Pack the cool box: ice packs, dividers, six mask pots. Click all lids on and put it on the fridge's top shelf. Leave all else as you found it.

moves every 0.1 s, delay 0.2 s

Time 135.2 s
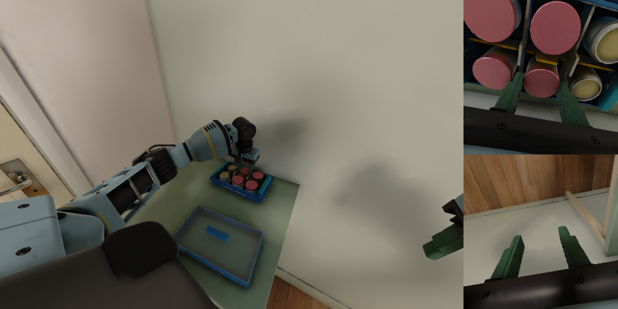C532 R586565282507599513411500546050e615534209 L514605389508599513415500553046e444565344 E541532

hold
hold
L500504500
L499508500
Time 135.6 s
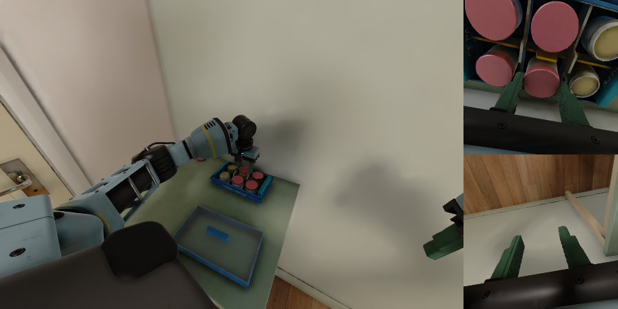C532 R586565282507599513411500546050e615533209 L515603390508599513415500553046e444564345 E541532

L499507500
L500504500500500501510
L500504500499500501507
hold
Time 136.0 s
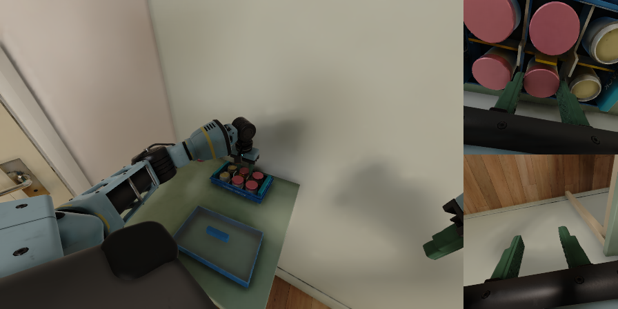C532 R586565282507599513411500546050e615533209 L514605390509599513415500553046e443565345 E541532

hold
L500498500
L500494500
L500489501
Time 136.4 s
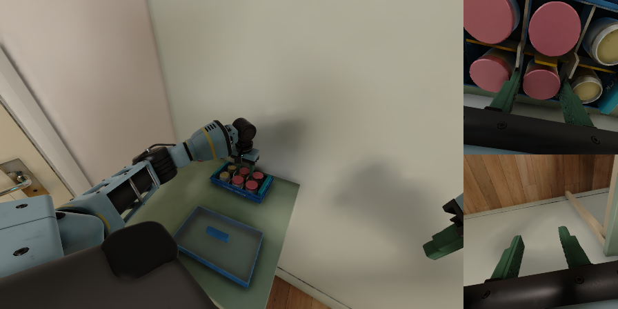C532 R586565282507599513411500546050e615533209 L514606389508599512415500553053e444565344 E541532

L495484504501499500500
L487483509501498500500
L475489519502496499500
L465496526502495498506
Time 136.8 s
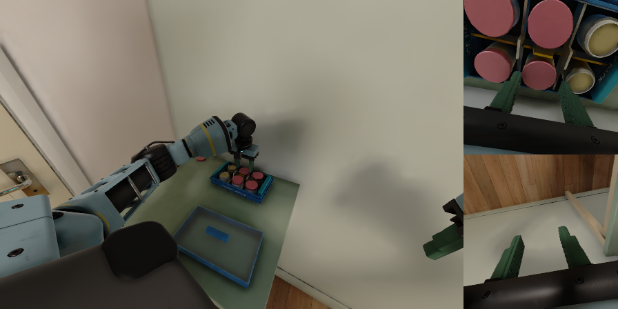C532 R586565282507599513411500546050e615533209 L513601391508599513414500552053e443563345 E541532

L460500530502494499500
L460500530503494499500
L460500529503494499500
L460500529503494499500e482494498
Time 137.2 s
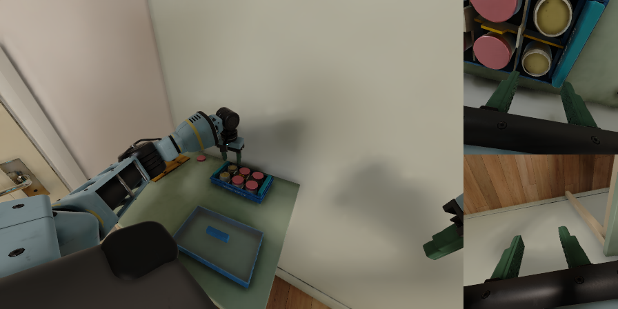C532 R586565282507599513411500546050e615533209 L498598402508598517411500545059e436561345 E541532

L460500530503494499500e485493498
L460500530503494499500e488494499
L460500529503494499500
L461500529503494499500
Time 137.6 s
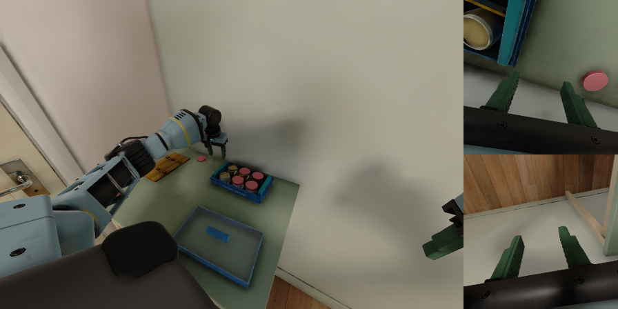C532 R586565282507599513411500546050e615534209 L480599415509597522407500537059e428559344 E541532

L461503529503494499500
L465510526503494500500
L477518517
L489523508502498500500
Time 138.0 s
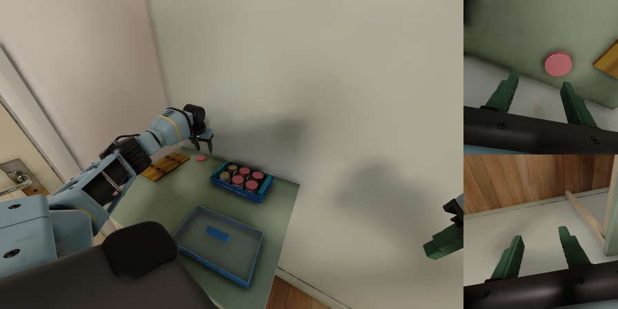C532 R586565282507599513411500546050e615533209 L463600428508596526404501528059e426557344 E541532

L497516503501499500500
L499506501
L501500500
hold
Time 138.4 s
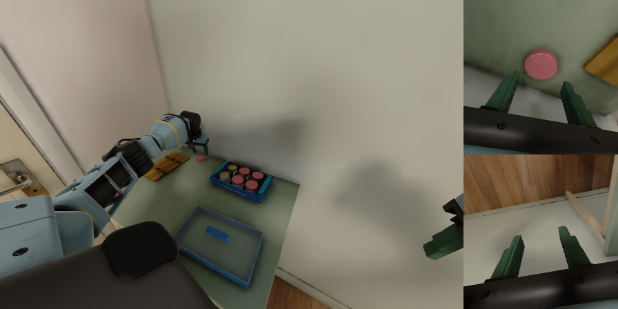C532 R586565282507599513411500546050e615533209 L458607431507596528403500525059e427560344 E541532

hold
hold
L501508498
L501516497
L500518497
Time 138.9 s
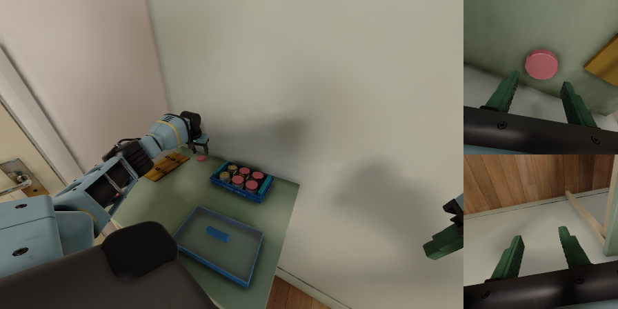C532 R586565282507599513411500546050e615533209 L458607431507596528403500525059e427560344 E541532

L500515499
L500509499
L500503500
L500503500
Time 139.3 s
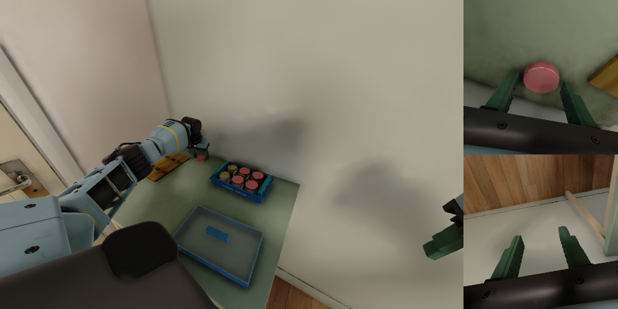C532 R586565282507599513411500546050e615533209 L458614430507596528403500525059e426563343 E541532

L500503500500500500460
L500503500500500500460
L499502500500500501460
L500502500500500501490
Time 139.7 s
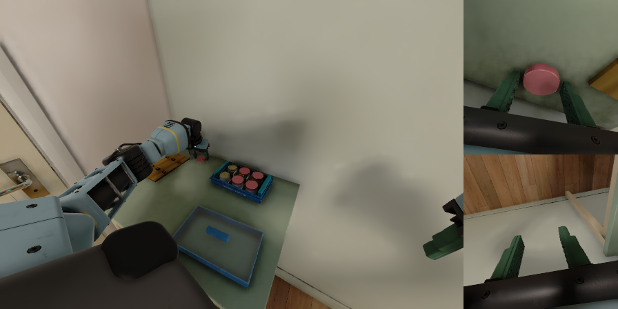C532 R586565282507599513411500546050e615534209 L459614430508596528403501525052e426563343 E541532

L500500500500500500490
L500488500500500500490
L501472499
L508462494500496500500
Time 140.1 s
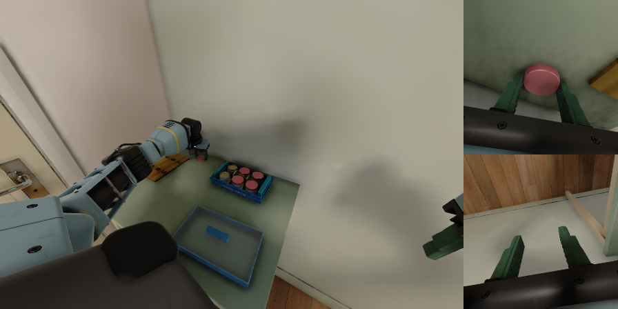C532 R586565282507599513411500546050e615534209 L459614430508596529403500525047e425563343 E541532

L516464487500492500500e496486502
L526478479500487500500
L533493473500483500500
L536502471499482500500
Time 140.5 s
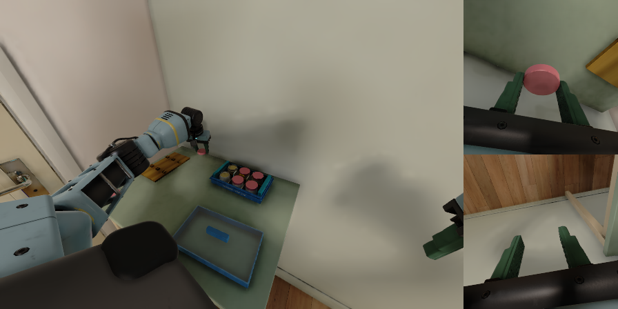C532 R586565282507599513411500546050e615533209 L462600427506595529402500519046e424558343 E541532

L537502471499481500500
L537501470500481500500
L537502469500481500500
L536502470500481499500e522504503
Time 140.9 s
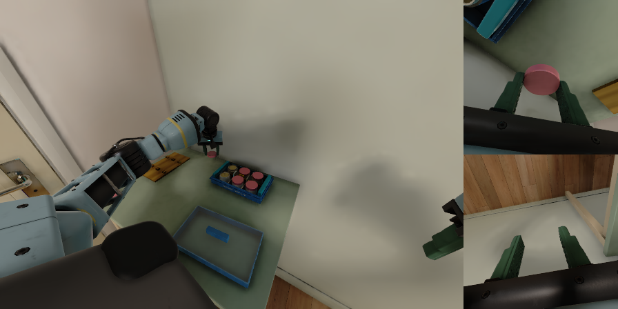C532 R586565282507599513411500546050e615534209 L477599415498596529400500492046e426560343 E541532

L536501471500482499500e525503503
L532501474500484500500e524504501
L525501479499487500500
L514500488499492500500
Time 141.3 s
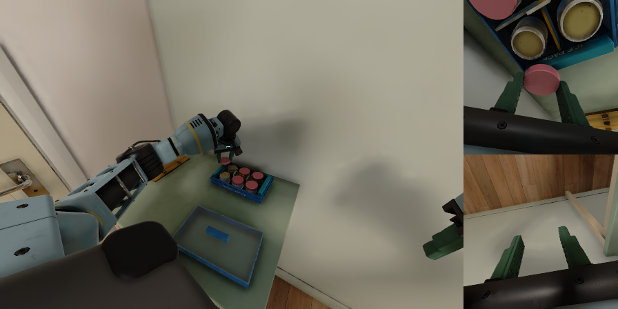C532 R586565282507599513411500546050e615534209 L493599402490595528406500465046e435563344 E541532

hold
hold
hold
L500505503501500500500
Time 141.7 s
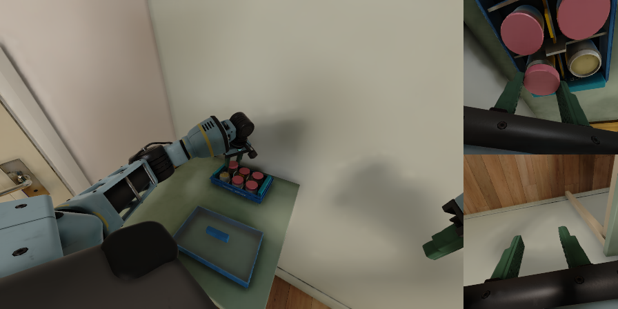C532 R586565282507599513411500546050e615534209 L500599396486596526412499453046e442564345 E541532

L500510506
L499513505
L499512502
L499512501501501500500
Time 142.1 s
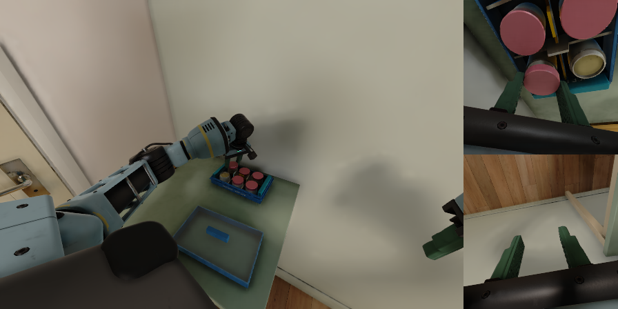C532 R586565282507599513411500546050e615534209 L500602397486595526412500453046e442565344 E541532

L499515501
L499515502
L498519503
L498520503
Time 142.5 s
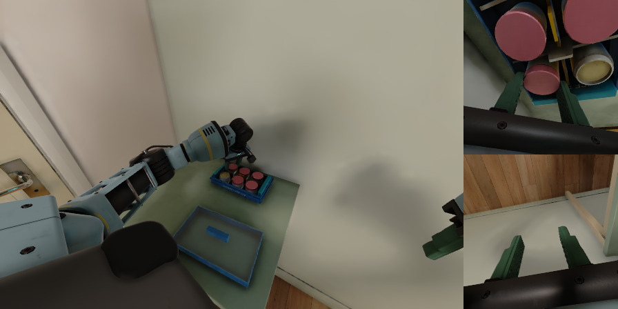C532 R586565282507599514411500546050e615534209 L500605398486595528411501454047e441566345 E541532

L498518503
L499513502
L499506501
L499499501
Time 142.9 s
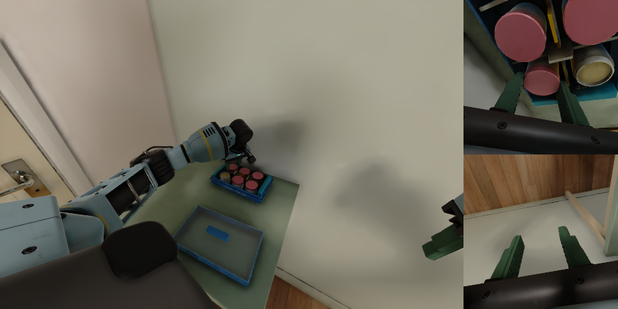C532 R586565282507599514411500546050e615534210 L500605399487595528411501454047e442567345 E541532

L499493501
L499492500
hold
hold
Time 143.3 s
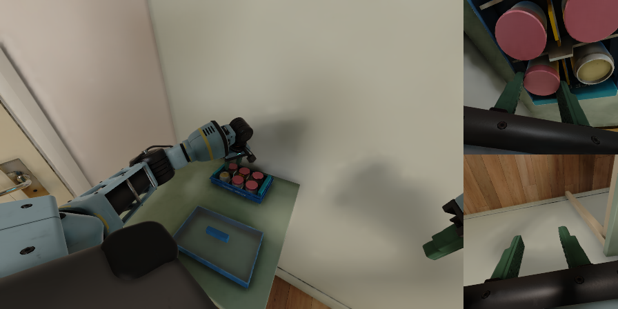C532 R586565282507599513411500546050e615534209 L500604398486595527411500454046e441566344 E541532

hold
L501504501499499500500
L501508500499499501500
L500508500
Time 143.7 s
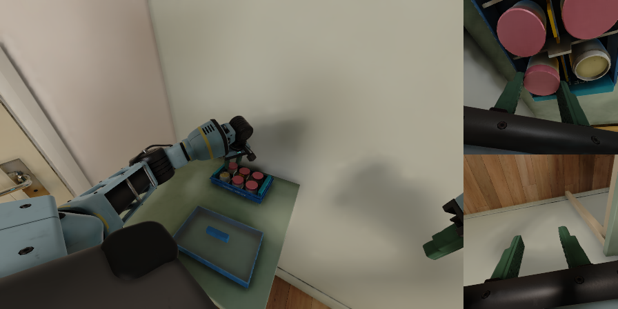C532 R586565282507599513411500546050e615534209 L500603398486595527411500454046e441566344 E541532

L500504500500500500510
L500503500500500500507
hold
hold
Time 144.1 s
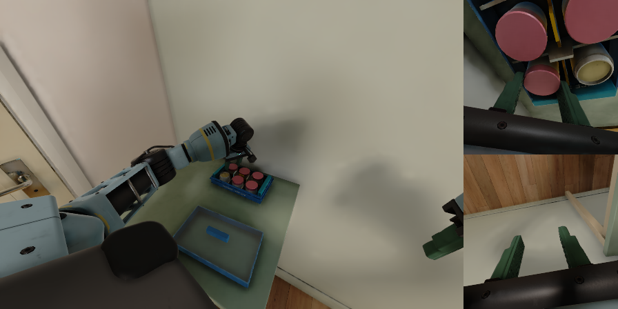C532 R586565282507599513411500546050e615534209 L500605398485595526412499453055e442566344 E541532

L500500500
L500496500
L499490500
L491484498500502500500e489491502
L480483495499503499500
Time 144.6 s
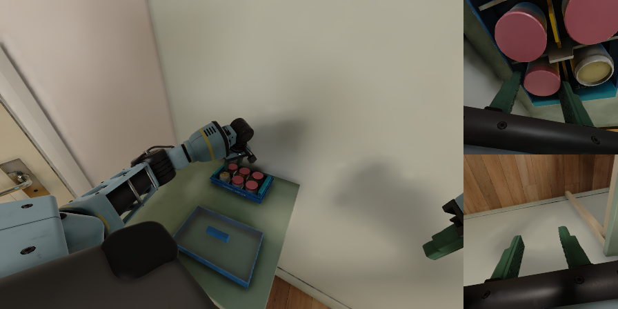C532 R586565282507599513411500546050e615534209 L500605398485595526412499453053e442566344 E541532

L465489491498506499500
L454496488498508499506
L448500487498509500500
L448500486498509500500
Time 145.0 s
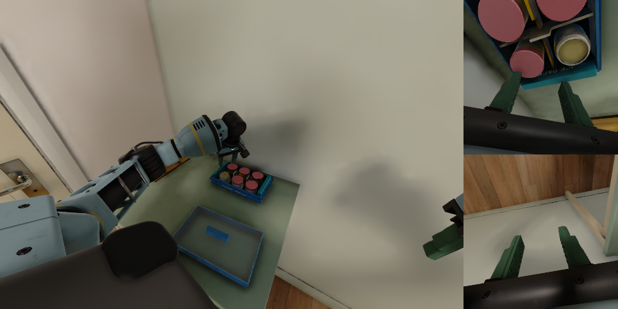C532 R586565282507599513411500546050e615533209 L491598396487596526409499458053e432563344 E541532

L449499486498509499500
L449499486498509499500
L448499486497509500500
L448500486497509500500
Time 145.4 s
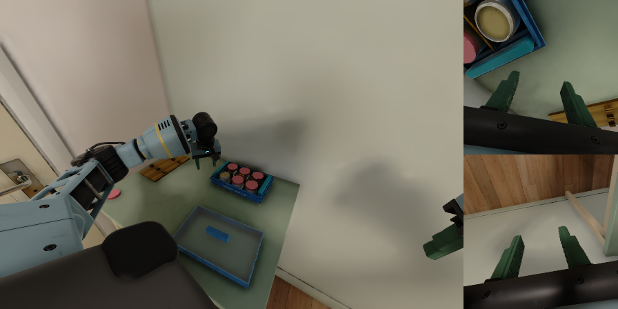C532 R586565282507599513411500546050e615534209 L469598390492596525404500470059e407560337 E541532

L449500486498509500500
L449499486498509500500
L449499486497509500500e467465463
L448499486497509500500
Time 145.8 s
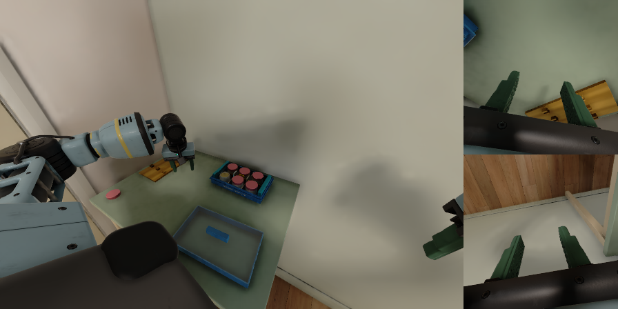C532 R586565282507599513411500546050e615534209 L446599383496597523401499484059e386547324 E541532

L448499487498509499500
L448500486498509500500
L448499486498509500500
L448500486497509500500
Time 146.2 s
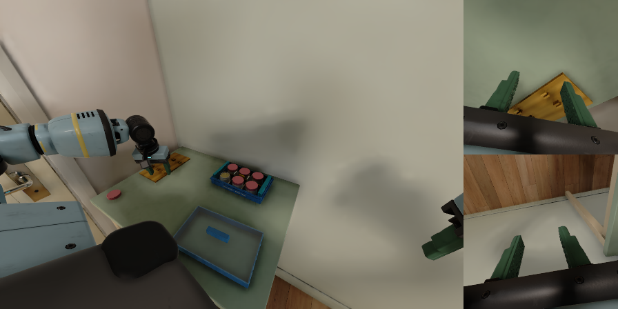C532 R587565282507599513411500546050e615534209 L423599378500598521400500498059e374533308 E541532

L448500486497509501500
L448500487498509501500e491494472
L449502487498509501500
L452506487498509501500
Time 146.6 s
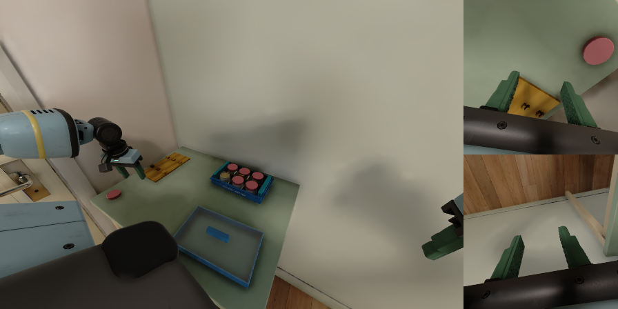C532 R587565282507599513411500546050e615534209 L400599371502599517401500512059e369524294 E541532

L466516491498506500500
L483525495499503500500
L495519499
L499507500
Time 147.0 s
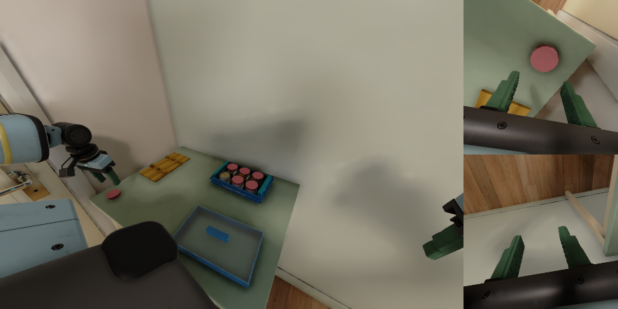C532 R586565282507599514411500546050e615534209 L381602366504599514403500523059e366524286 E541532

hold
hold
L502509499
L504518498500501500500
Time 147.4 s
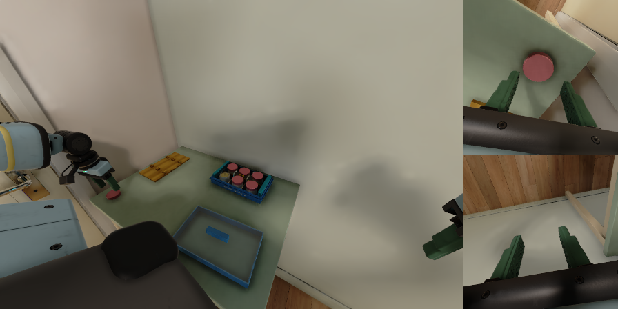C532 R586565282507599513411500546050e615534209 L379607366504599514403500525059e366525286 E541532

L504520498
L502517498
L501511499
hold
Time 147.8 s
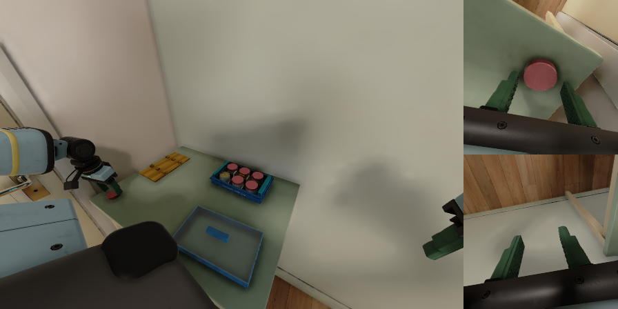C532 R586565282507599513411500546050e615534209 L380613365504599514403500525059e366526288 E541532

hold
L500501500500500500460
L500501500500500500460
L500501500500500500460
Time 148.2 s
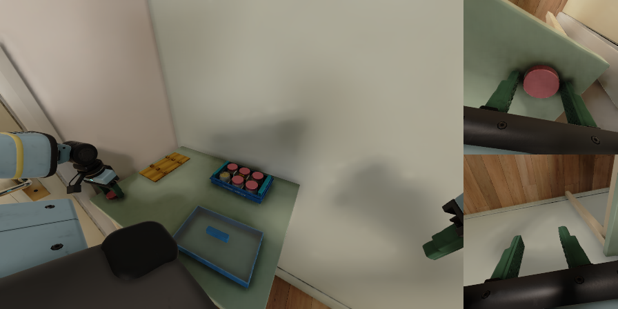C532 R586565282507599513411500546050e615534209 L381616365504599514403500525059e366527289 E541532

L498500501500500501460
L499498500500500501490
L500485500501500500490
L502469500501501500490e498495489
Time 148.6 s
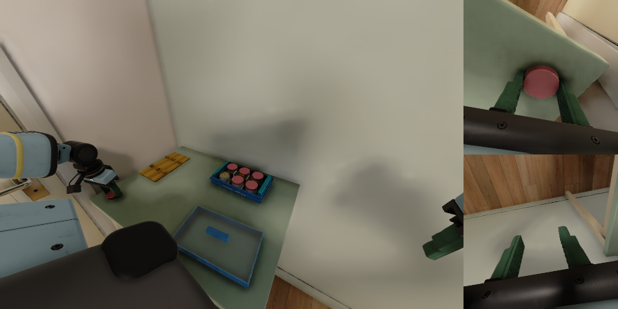C532 R586565282507599513411500546050e615534209 L380615365503599514403500526047e366527289 E541532

L511461502500504500500
L523463504499508500500
L539478506499513500500
L551494508500517500500
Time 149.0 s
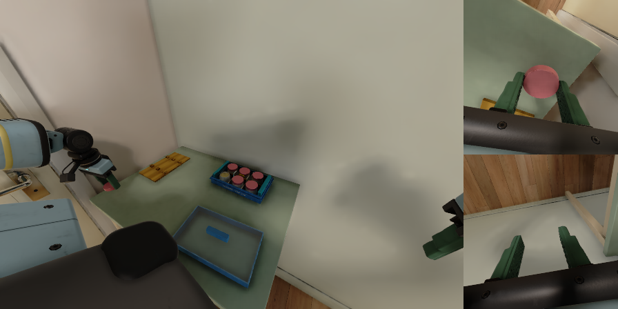C532 R586565282507599513411500546050e615534209 L384602365504599514404500530047e366524286 E541532

L556502509500519500500
L556502509500519499500
L555501508500519499500
L555501508500519500500e511519531
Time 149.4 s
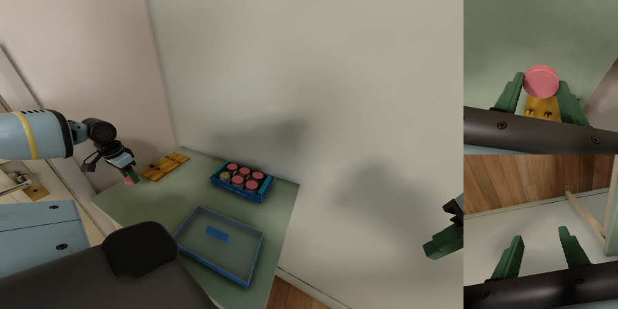C532 R586565282507599513411500546050e615533209 L406599369507599512415499553047e368525293 E541532

L555502509500519500500e514524534
L556501509500519500500
L555501509500519499500
L555502508500519499500
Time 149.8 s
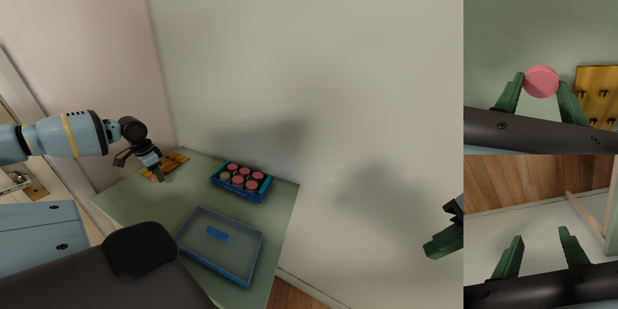C532 R586565282507599513411500546050e615533209 L430599372511599510434500575047e373533307 E541532

L555501508500519500500
L555501508500519500500
L555501509500519500500
L555501509500519500500
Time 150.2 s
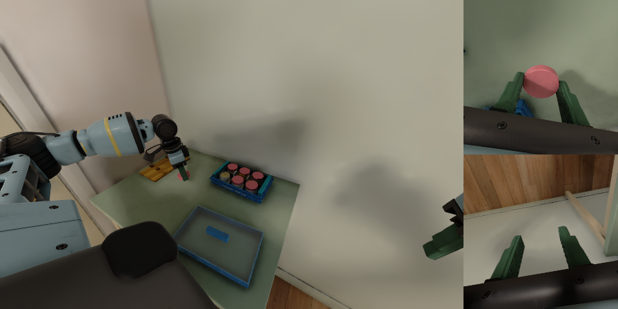C532 R586565282507599513411500546050e615533209 L454599376513599506459500591047e385545322 E541532

L555501508500519500500e546518527
L553501508500518500500e547514523
L548501507500517500500
L539502506500514499500
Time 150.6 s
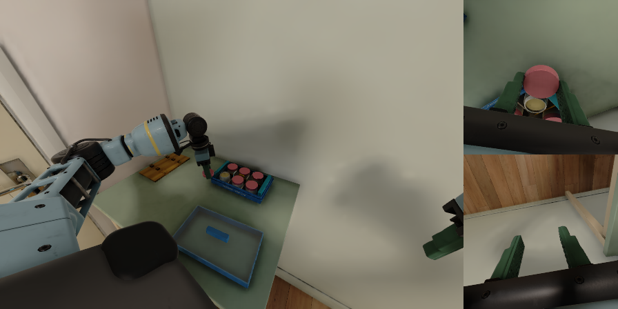C532 R586565282507599513411500546050e615533209 L479599379514599501487500599047e404556336 E541532

L522501503501507499500
L507500501501502500500
hold
hold
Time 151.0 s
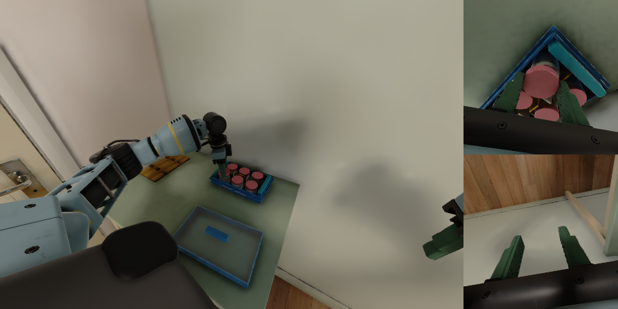C532 R586565282507599513411500546050e615533209 L492600381515599499504500600047e419561342 E541532

hold
hold
L500505503500500499500
L501510505499500498500
L502513504
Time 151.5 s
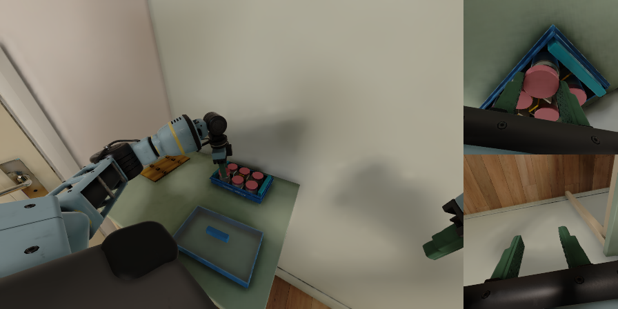C532 R586565282507599513411500546050e615534209 L492600382515599500504500600047e419561342 E541532

L501512501
L500512500
L500515500
L501515500
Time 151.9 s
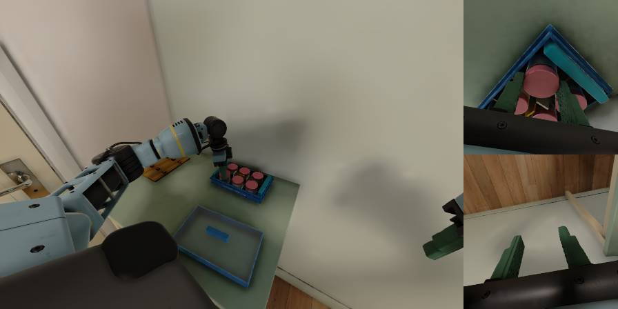C532 R586565282507599513411500546050e615534209 L493605383516599498504501600047e420562342 E541532

L501519500500500501500
L501520500
hold
L500513500
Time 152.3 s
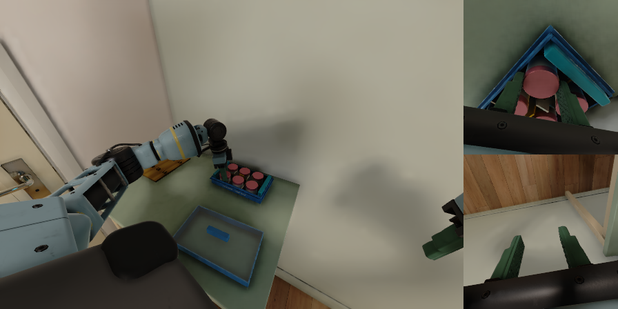C532 R586565282507599514411500546050e615534210 L493606384517599500504499600047e420563342 E541532

L500506500
L500498500
L500492500
L500492500
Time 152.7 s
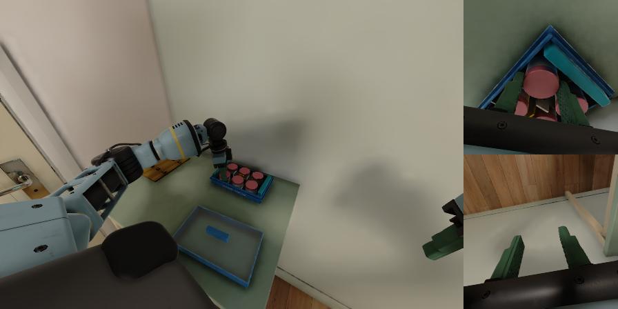C532 R586565282507599513411500546050e615534209 L493605383516599500504500600047e419563341 E541532

L500495500
hold
hold
hold
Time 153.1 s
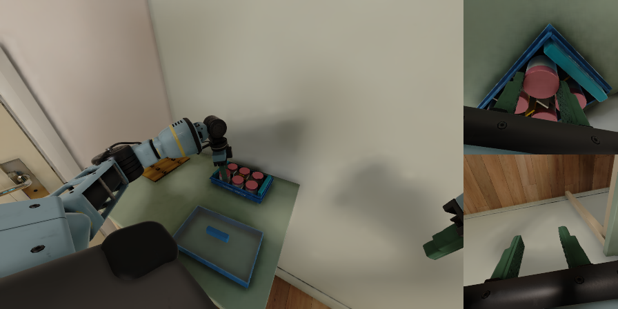C532 R586565282507599513411500546050e615533209 L493603383516599499504500600047e420562342 E541532

L500505500
L500509500
L500508500
L500504500500500500510
L500503500500500500507
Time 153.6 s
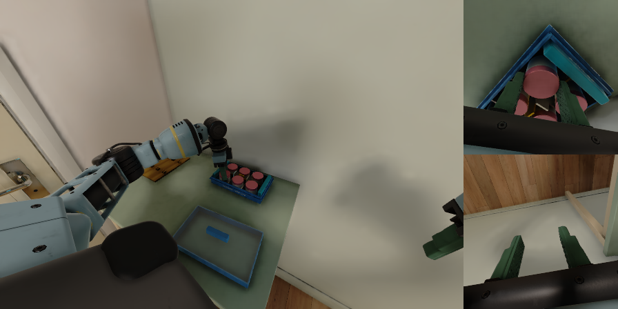C532 R586565282507599513411500546050e615533209 L493605383516599499504500600047e420563341 E541532

hold
hold
L500501500
L500497500
